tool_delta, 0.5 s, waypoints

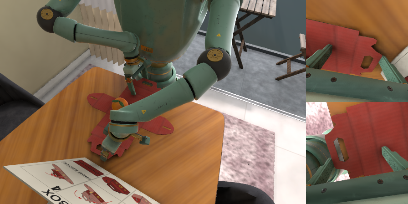R -23 632 627, 23 96 -17, -45 -5 -89, 110. L -104 629 319, -25 96 16, -45 3 -89, 109. Camera 1386, 5 77 64, 100 -6 0

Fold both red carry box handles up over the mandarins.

R504507485499515499500 L497495486501483499499
